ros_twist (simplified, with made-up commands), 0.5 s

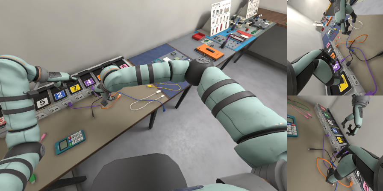R 469 132 890, 2 -2 -100, 58 81 0, 23, tips 13 16 91, 13 67 91, 5 37 62. L 534 294 925, 15 10 -98, -56 83 0, 12, tips 14 -22 90, 14 -57 92, 5 -36 62. Base. Head -9 46. Camera 154 -11 1328, 57 -10 -82, -15 -99 2

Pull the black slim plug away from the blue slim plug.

right_twist: {linear: {x: -0.014, y: 0.139, z: -0.045}, angular: {x: -0.03, y: -0.10, z: 1.26}}
right_gripper: {position: 0.014}
right_thumb: {thumb_x: 0.001, thumb_y: 0.004, thumb_z: 0.000}
right_index: {index_x: 0.002, index_y: -0.011, index_z: 0.000}
right_middle: {middle_x: 0.000, middle_y: 0.000, middle_z: 0.000}
left_twist: {linear: {x: 0.000, y: 0.000, z: 0.000}, angular: {x: 0.00, y: 0.00, z: 0.00}}
left_gripper: {position: 0.012}
left_thumb: {thumb_x: 0.000, thumb_y: 0.000, thumb_z: 0.000}
left_index: {index_x: 0.000, index_y: 0.000, index_z: 0.000}
left_middle: {middle_x: 0.000, middle_y: 0.000, middle_z: 0.000}
cmd_vel: {linear: {x: 0.000, y: 0.000}, angular: {z: 0.000}}
head: {pan: 0.00, tilt: 0.00}
